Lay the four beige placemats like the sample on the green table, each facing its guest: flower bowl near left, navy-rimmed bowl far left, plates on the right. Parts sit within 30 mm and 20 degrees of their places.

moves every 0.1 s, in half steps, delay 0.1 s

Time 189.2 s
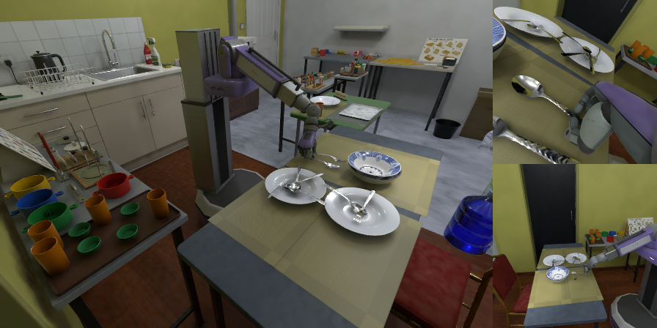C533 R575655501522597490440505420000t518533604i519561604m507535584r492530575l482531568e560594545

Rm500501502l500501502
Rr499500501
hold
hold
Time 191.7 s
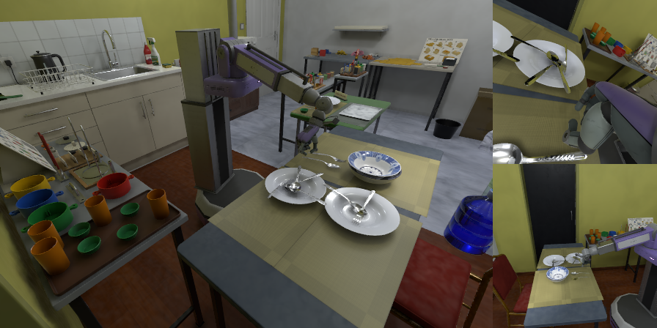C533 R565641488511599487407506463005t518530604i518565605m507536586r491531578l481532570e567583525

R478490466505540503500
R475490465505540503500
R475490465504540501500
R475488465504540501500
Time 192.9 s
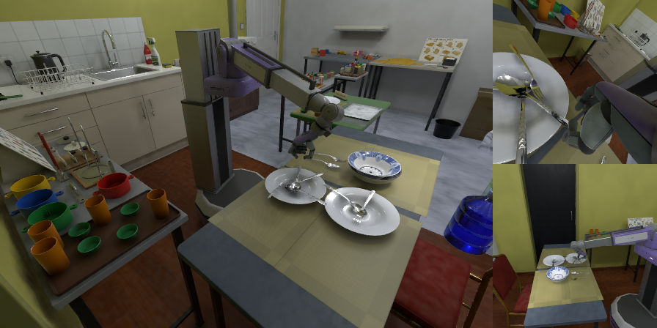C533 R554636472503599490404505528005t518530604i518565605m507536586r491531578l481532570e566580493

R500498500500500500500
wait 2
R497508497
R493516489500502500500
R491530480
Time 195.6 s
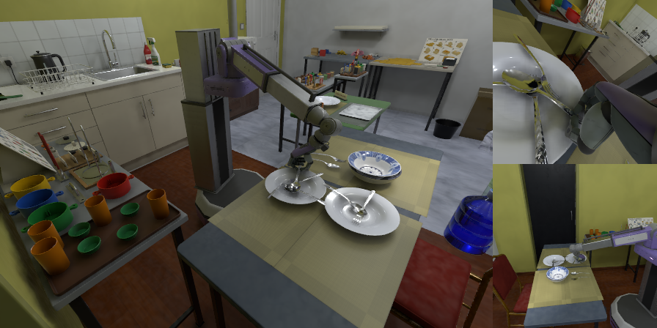C533 R552648467502600491405505530000t518537603i520557603m507535583r492531575l482531568e565590486

R498474500r500499496
R499460502
R500448502t500504498i500495498m500499498r500500497l501500499
R500448500t500505497i501495497m500499497r500500497l501500498
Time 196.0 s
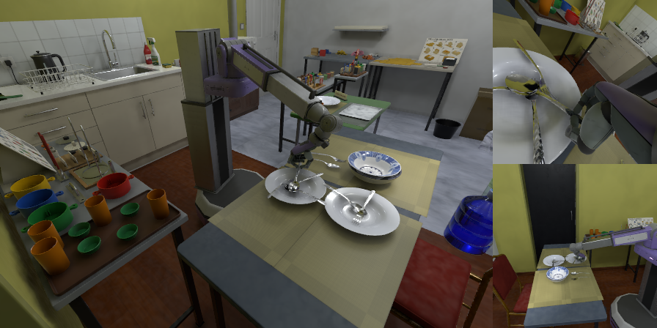C533 R552644467502600491405505530000t518537604i520556603m507534580r492530572l482531564e565586487

R500456500
R498474500t500506496i501494496m500499496r500500496l501500498
R498486500
R498496500t501507495i501493495m500499496r500499496l501500497
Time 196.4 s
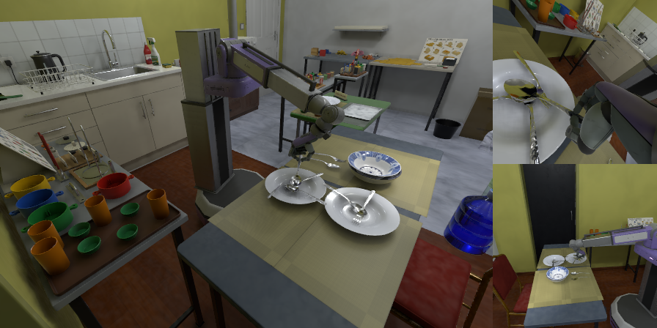C533 R552635467502600491405505530000t517537604i519556603m507533576r492530568l483531561e565579487

Rt501508495m500500496r500500496l501500497
hold
Rm500500497r499500497
B505499500
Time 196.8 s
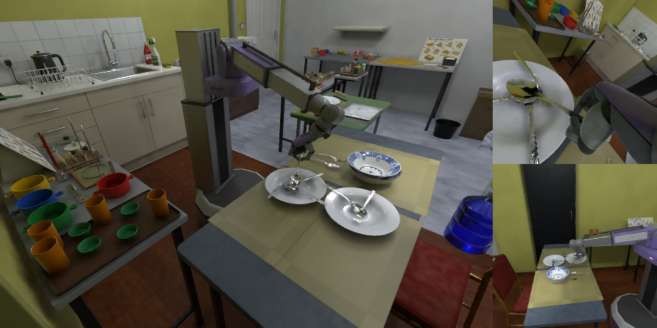C533 R552635467502600491405505530000t517537604i519556603m507533572r492529565l483531558e565579487

B514497500
B525494500
B535492499
B544491499
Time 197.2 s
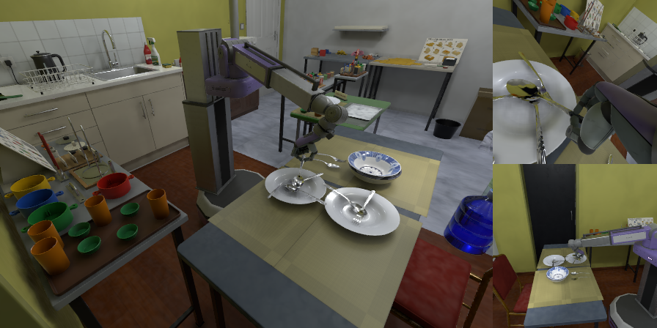C533 R556635463502600490405505530000t517537604i519556603m507533570r492529564l483531557e569579483

B551489499
B557488499
B561487499
B563486499
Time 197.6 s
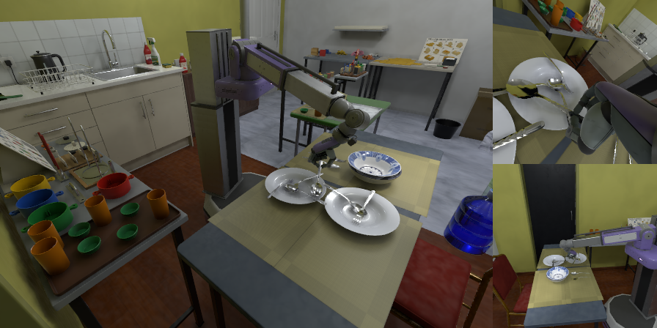C533 R574635448502600491405505530000t517537604i519556603m507533570r492529564l483531557e590579466

B563486499
B562486499
B558488499
B553488499
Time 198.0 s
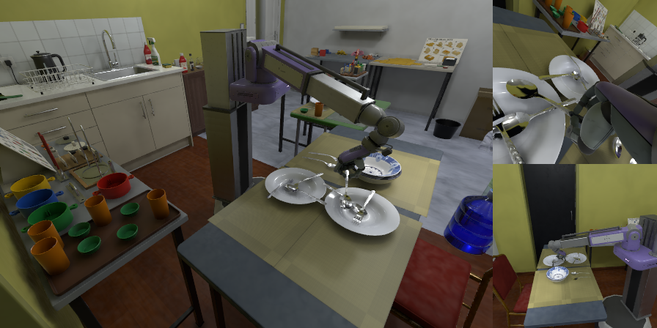C533 R595635430502600491405505530000t517537604i519556603m507533570r492529564l483531557e609579449

B547490499
B539491499
B530494499
B519496500
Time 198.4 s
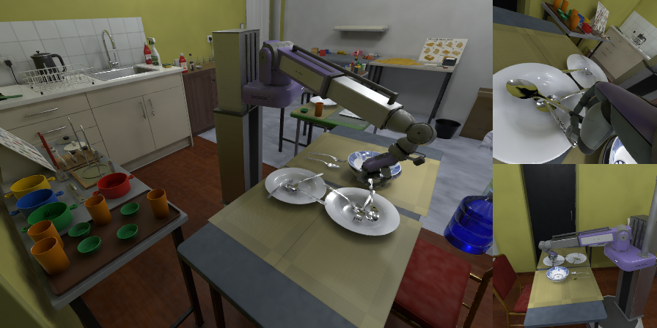C533 R607635419502600491405505531000t517537604i519556603m507533570r492529564l483531557e620579439

B509498500
hold
hold
hold
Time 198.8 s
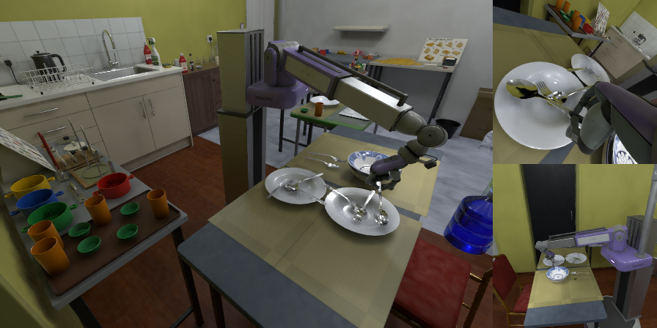C533 R611635416502600491405505531000t517537604i519556603m507533570r492529564l483531557e624579436

hold
R488500501500496500500
R471500501498492500500
R447500500498486500500
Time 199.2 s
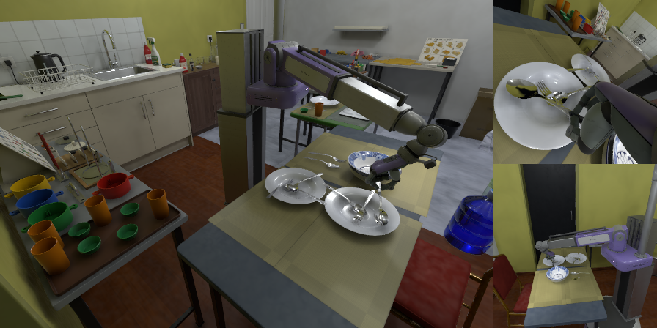C533 R611635416502600491405505530000t517537604i519556603m507533570r492529564l483531557e624579436

R426502499496480501500
R403504498496472501500
R388506498494468501500
R382506497494466501500
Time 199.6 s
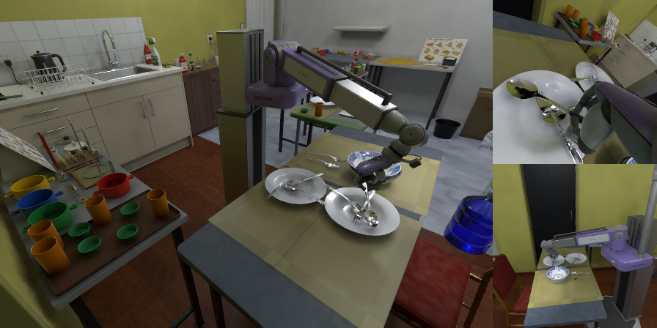C533 R595636415504599489401505514000t517537604i519556603m507533570r492529564l483531557e606579443

R378508496494466501500
R378508496494466499500
R378506498494464499500
R378506498494464499500
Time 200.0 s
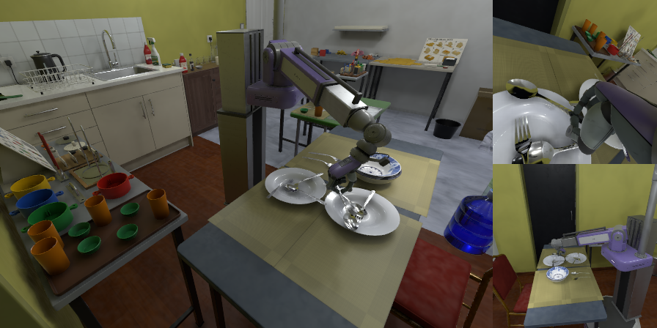C533 R574638415506599487400505494000t517537604i519556603m507533570r492529564l483531557e589580448

R378506496494464501500
R380508496494466499500
R378508498494466499500
R378506498494466499500
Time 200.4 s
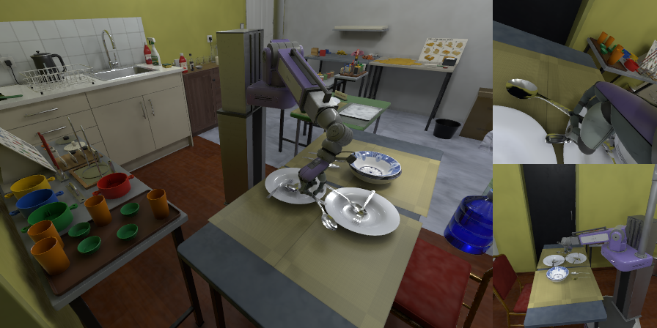C533 R551640414510599486405506470000t517537604i519556603m507533570r492529564l483531557e565581456

R378506496494466499500
R378508496496466499500
R380508496496466499500
R380508496494466499500
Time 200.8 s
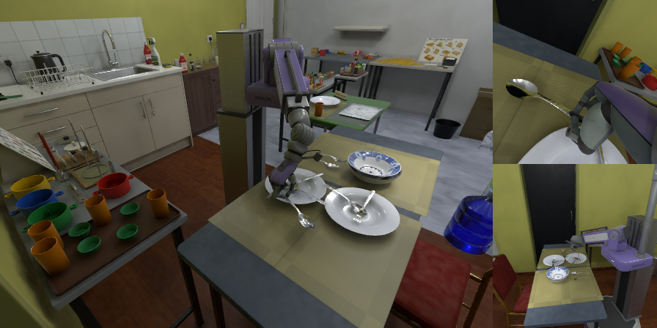C533 R524642414515598487416506446000t517537604i519556603m507533570r492529564l483531557e535583462

R382508495493468498500
R392516495495470497500
R404524496496474499500
R432534498498480500500
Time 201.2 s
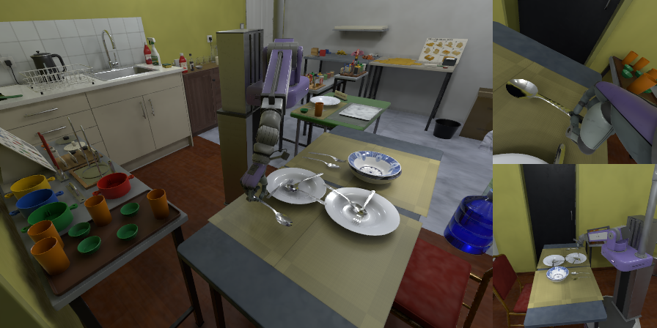C533 R502644413520597488430506429000t517537604i519556603m507533570r492529564l483531557e513586464

R456540498498488500500
R479542499
R494538501
R500524500
